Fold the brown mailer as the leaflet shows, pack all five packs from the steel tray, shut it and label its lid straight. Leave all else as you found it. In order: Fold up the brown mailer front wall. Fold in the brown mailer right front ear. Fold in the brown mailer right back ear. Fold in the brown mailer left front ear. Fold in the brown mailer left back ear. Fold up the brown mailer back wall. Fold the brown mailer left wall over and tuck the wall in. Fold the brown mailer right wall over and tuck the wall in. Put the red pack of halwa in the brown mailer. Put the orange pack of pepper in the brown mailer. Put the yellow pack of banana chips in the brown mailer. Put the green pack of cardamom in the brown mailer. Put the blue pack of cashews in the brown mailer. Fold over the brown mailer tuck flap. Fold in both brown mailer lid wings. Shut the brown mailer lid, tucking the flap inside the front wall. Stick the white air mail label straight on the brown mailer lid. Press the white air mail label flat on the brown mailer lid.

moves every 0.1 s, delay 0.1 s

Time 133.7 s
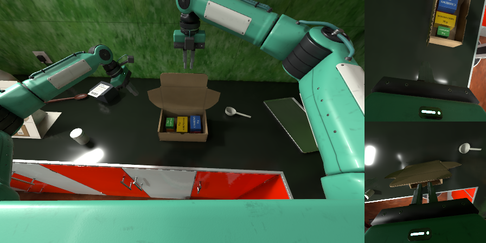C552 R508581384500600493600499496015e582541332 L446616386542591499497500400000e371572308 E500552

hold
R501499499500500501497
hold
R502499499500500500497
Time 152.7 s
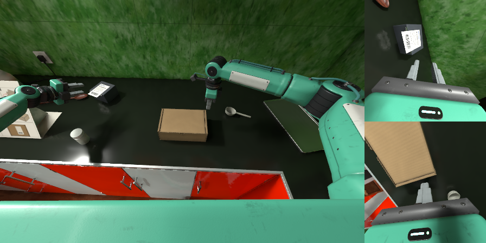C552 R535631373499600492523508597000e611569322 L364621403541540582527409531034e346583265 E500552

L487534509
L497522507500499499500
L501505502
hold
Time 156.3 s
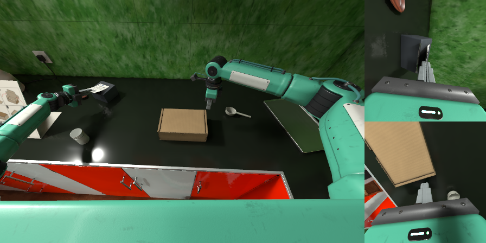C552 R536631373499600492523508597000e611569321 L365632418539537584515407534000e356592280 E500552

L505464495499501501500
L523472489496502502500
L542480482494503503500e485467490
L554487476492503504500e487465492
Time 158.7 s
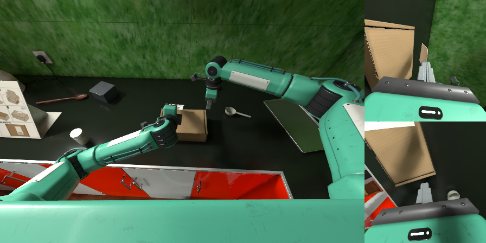C552 R535631373499600492523508597000e610569321 L499617359507539592503408539000e410632293 E500552

L538511484503497500500e542519490
L521508490
L506503496
hold
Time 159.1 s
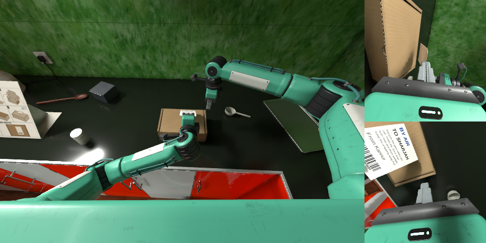C552 R535631373499600492523508597000e610569322 L509621355505537593502407537000e421638291 E500552

hold
hold
hold
L499500499
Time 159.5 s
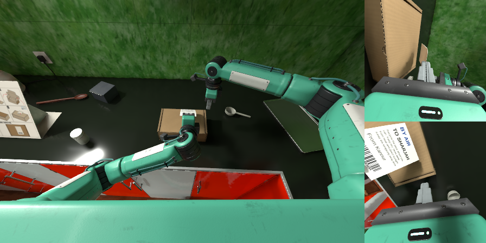C552 R535631373499600492523508597000e610569322 L509621355505537593502407537000e421638291 E500552

L498500499
hold
hold
hold
R491501499 L498507500e500507490
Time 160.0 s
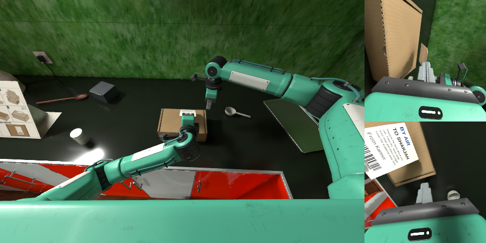C552 R535631373499600492523508597000e610569322 L509621355505537593502407537000e421638290 E500552

R482503500 L496515502e500512481
R478505500 L496516501e498509484
R478504500 L497514500
R479504500 L498512498
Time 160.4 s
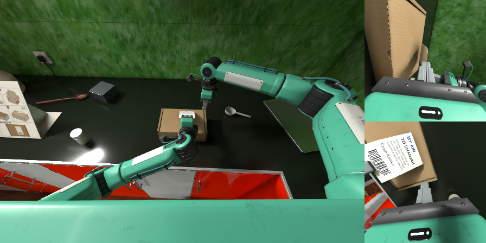C552 R528633373499600492523508597000e604571325 L508627356505537593502407537000e420642284 E500552

R479505500 L499511496
R479505500e480501508 L500510495
R479504500 L500510494
R479504500 L499509495
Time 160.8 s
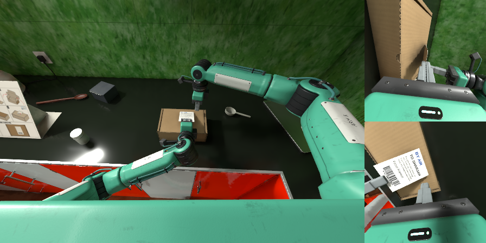C552 R519635374499600492523508597000e596571328 L507632355505537593502407537000e419643281 E500552

R479504500 L499510495e499505488
R479504500 L500510495500501500500e502507484
R481505499 L500509495500501500514e502507486
R489509499 L500502497500500500513
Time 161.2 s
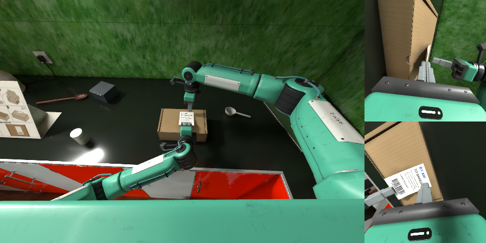C552 R510637375499600492523508597000e588573330 L507637353506537593502407537000e419646275 E500552

R497512499 L500496499
R500514499
R500512499500500500500 L500498497
R500507499 L499498489
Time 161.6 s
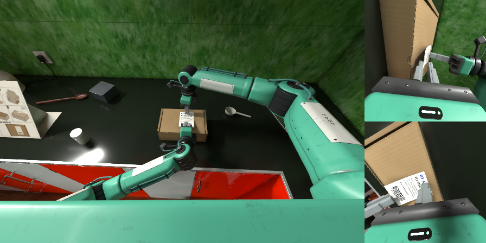C552 R508643375499600492523508597000e586576330 L507637353505537593502407537013e420646275 E500552

L499499480
L499500477e497503489
L499502478500500500496e496503490
L499510484e495503490
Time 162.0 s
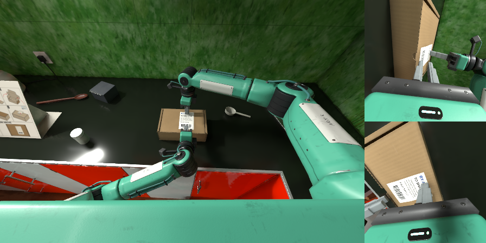C552 R508643375499600492523508597000e586576330 L507637345505537593502407537010e419648270 E500552

L499518491500500500492e495503490
L500524496e495502490
L500524501e499504487
L500517505e503505487
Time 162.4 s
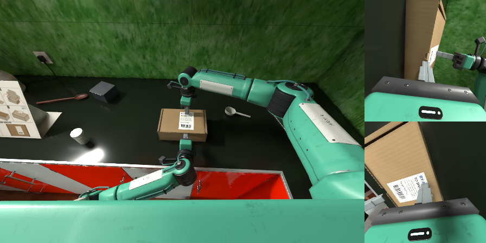C552 R508643375499600492523508597000e586576330 L507645341505537593502407537000e417649265 E500552

R500504497 L500509507e504504492
R500505489 L500503505e503501497
R499505480
R499506473
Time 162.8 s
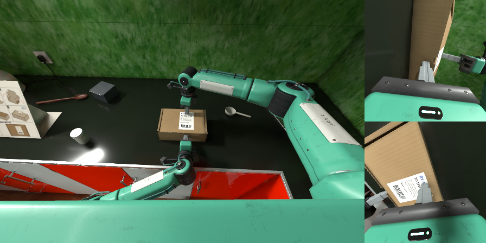C552 R508643373499600493523507597000e588576329 L507649343505537593502407537000e418650262 E500552

R499506471
R499506471
R499506471e505503498
R499506471
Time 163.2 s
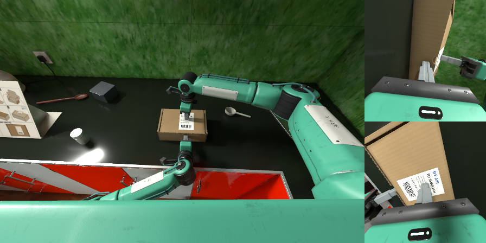C552 R507643364499600494523506597000e592577328 L507649343505537593502407537000e418650262 E500552

R498506471
R498506471
R499506472
R500506481
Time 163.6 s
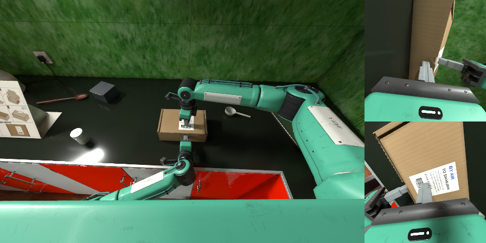C552 R507644354499600494523506597000e595578327 L507649343505538592502407538000e418650262 E500552

hold
R500505493
hold
R500502494 L500498501
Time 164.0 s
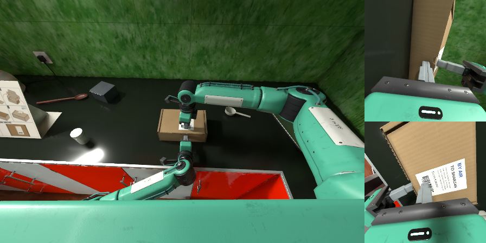C552 R507644351499600493523507597000e595578327 L507649343505538593502407538000e418650262 E500552

R501490494 L499494494
R504477495498500500514 L498488486
R516470495499500500507 L493484481
R529472492500500500516e528483492 L486482482500500500514e487498495
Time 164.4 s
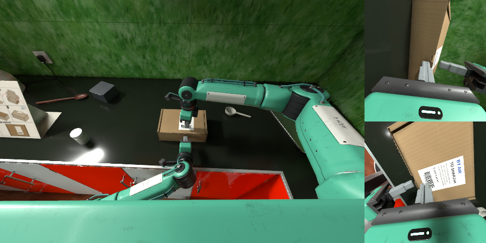C552 R508637350499600492523508597009e596576327 L506646339505538592502407538000e418651260 E500552

R540478490e536484487 L476482488e478495497
R545482491500500500520 L468482494501500500528e472493497
R546483490 L465482496e469491497
R546482490499500499514 L464481496500499500515e468489497
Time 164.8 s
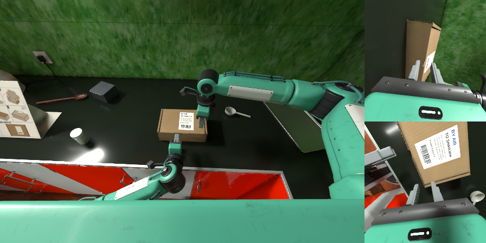C552 R526628346499600492523508597032e612570321 L494638335506537593502407537029e408649258 E500552

R546483490 L464481495e468487497
R546483489500500500514 L464482496500500500516e467486496
R546483490 L465482496e466485495
R543484490 L467483496e468484496
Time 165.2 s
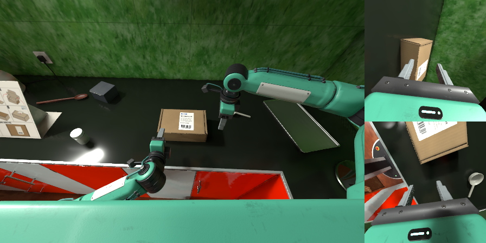C552 R549620341499600492523508597060e634564305 L476629334506538592502407538060e390641256 E500552

R526491493 L479489497e481489498
R508497498
hold
hold
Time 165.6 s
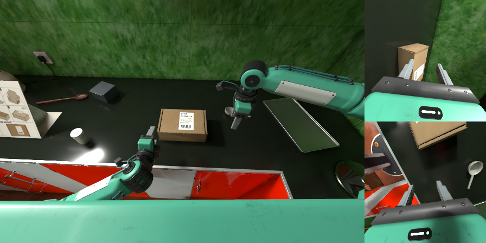C552 R556618340499600492523508597060e638562300 L471627333506538592502407538060e385639255 E500552

hold
hold
R499498497
hold
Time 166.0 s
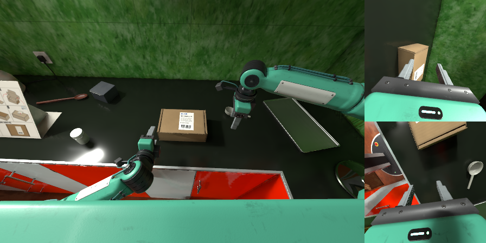C552 R556617340499600492523508597060e638562300 L471626333506538593502407537060e385639255 E500552

hold
hold
hold
hold
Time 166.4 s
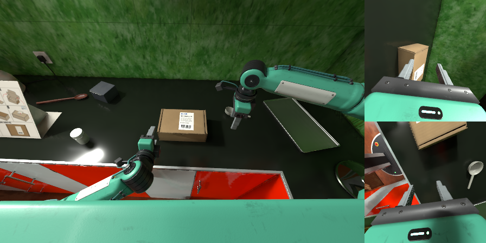C552 R556617340499600492523508597060e638562300 L471627333506538593502407537060e385639255 E500552

hold
hold
hold
hold
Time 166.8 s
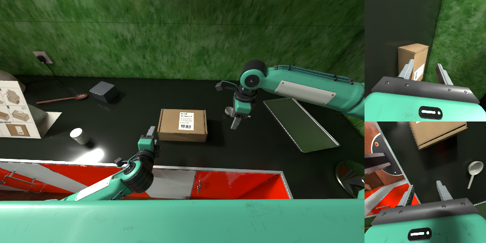C552 R556617340499600492523508597060e638562300 L471627333506538593502407537060e385639255 E500552

done
